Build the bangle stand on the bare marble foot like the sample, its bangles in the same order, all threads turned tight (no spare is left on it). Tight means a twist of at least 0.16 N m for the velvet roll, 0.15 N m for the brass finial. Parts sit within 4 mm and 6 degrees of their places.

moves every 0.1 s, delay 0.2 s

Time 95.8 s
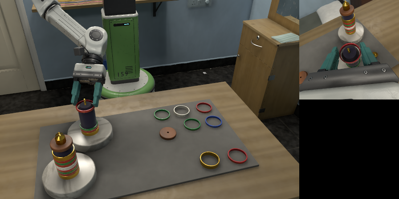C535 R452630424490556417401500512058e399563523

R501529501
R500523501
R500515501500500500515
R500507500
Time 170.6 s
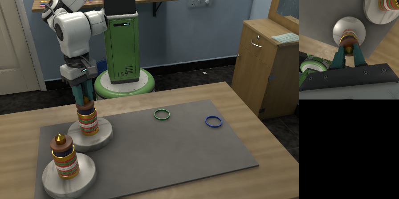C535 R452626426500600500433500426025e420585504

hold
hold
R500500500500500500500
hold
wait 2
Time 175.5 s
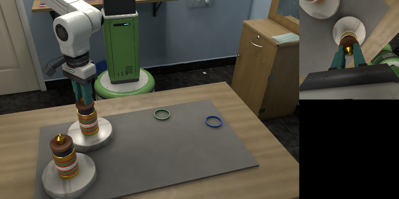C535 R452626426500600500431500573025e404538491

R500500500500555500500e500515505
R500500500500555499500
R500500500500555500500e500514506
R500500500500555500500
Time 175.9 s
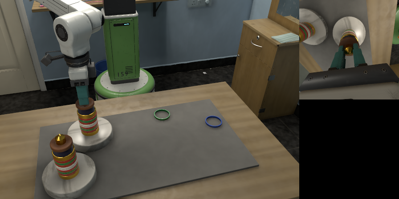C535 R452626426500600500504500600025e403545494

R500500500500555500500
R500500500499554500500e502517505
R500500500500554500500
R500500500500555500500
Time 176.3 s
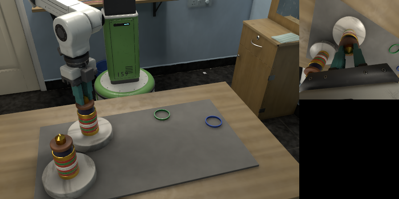C535 R452626426500600500575500566025e404552496

R500500500500555500500e504519506
R500500500500555500500
R500500500500555500500e506519505
R500500500499555500500
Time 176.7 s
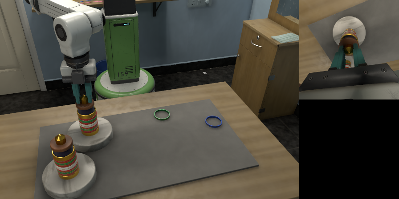C535 R452626426500600500600500491024e406560498

R500500500499554500500e507520506
R500500500500554500500
R500500500500555500500
R500500500500555500500e511522505
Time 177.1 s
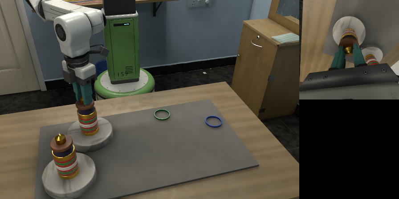C535 R452626426500600500562500422024e409569501

R500500500500555500500
R500500500499555500500e513521505
R500500500499555500500
R500500500500551500500e515520504
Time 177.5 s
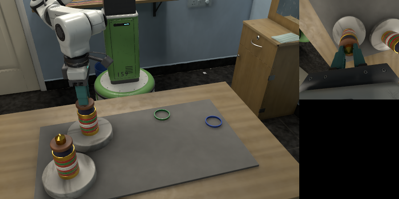C535 R452626426500600500486500401024e415579503

R500500500500532500500
hold
hold
R500500500500500500500
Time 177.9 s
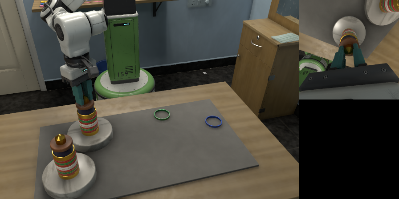C535 R452626426500600500433500425024e419584503

hold
R500500500500500500510
hold
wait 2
R500500500499496500500
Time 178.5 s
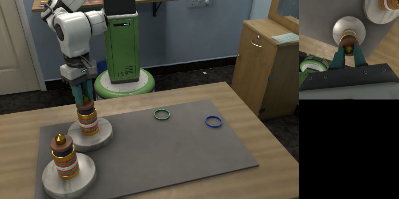C535 R452626426500600500433500426031e419584503

R500499500499477500500
R500499500500457500500e486481497
R500500500501448500500
R500500500500446500500e484476495
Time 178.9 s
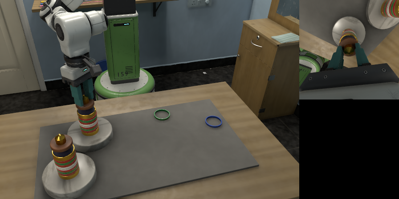C535 R452626426500600500452500412034e418583504

R500499500500445500500
R500499500500445500500e487477496
R501499500500446500500
R500500501500446500500e490478495
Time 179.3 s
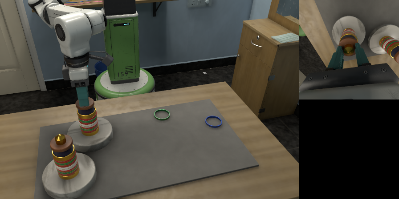C535 R452626426500600500530500404034e411573502

R500500501500445500500
R500499500500445500500
R500499500501446500500e494478493
R500500500501446500500
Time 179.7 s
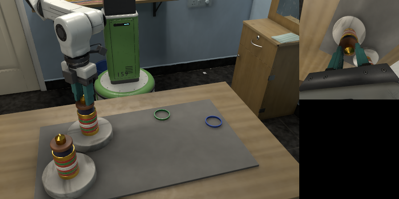C535 R452626426500600499594500465034e406562499

R500500500500445500500
R500500500500445500500e495479495
R500499500500445500500
R500499500500446500500
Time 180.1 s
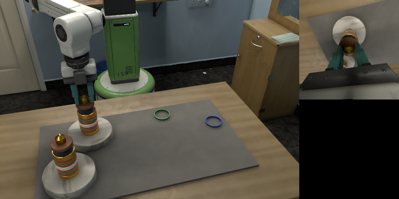C535 R452626426500600500590500543034e404553496

R500500501500446500500
R500499500500445500500e499483494
R500499500500445500500
R500499500500445500500
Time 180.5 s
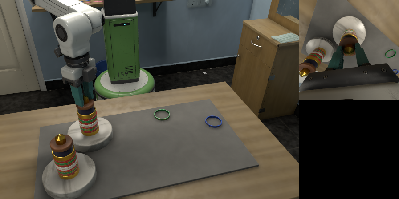C535 R452626426500600500531500595034e404546494

R500500500500445500500e500483494
R500500500500446500500
R500500501500446500500
R500499500500449500466
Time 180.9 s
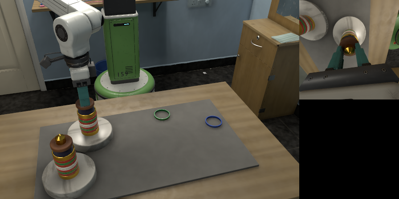C535 R452626426500600500453500588034e404539492

R500499500500467500500e502490495
hold
hold
hold
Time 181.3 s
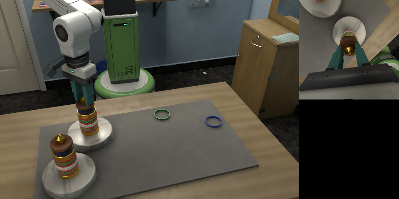C535 R452626426500600500417500555034e404535490

hold
R500500500500503500500
R500500500500521500500
R500500500500540500500
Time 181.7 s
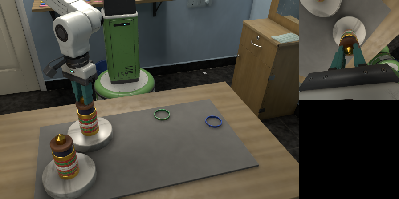C535 R452626426500600500417500556025e404535490

R500500500500549500500e498512506
R500500500500551500500
R500500500500551500500
R500500500500551500500e499513506
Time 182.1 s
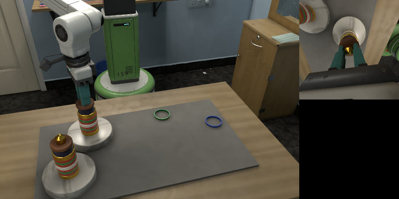C535 R452626426500600500469500595025e404541492

R500500500500552500500
R500500500500552500500
R500500500500551500500e501515505
R500500500500551500500
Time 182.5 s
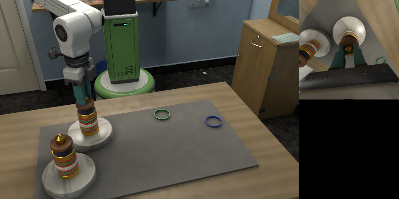C535 R452626426500600500544500590025e404547494

R500500500500551500500
R500500500499551500500e502517506
R500500500499551500500
R500500500500551500500
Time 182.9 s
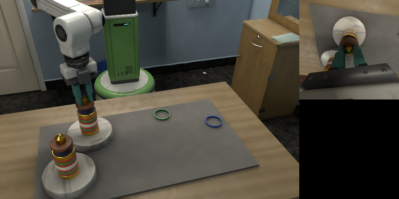C535 R452626426500600500593500536025e404554497

R500500500500551500500e505517505
R500500500500551500500
R500500500500551500500
R500500500500550500500e506519505
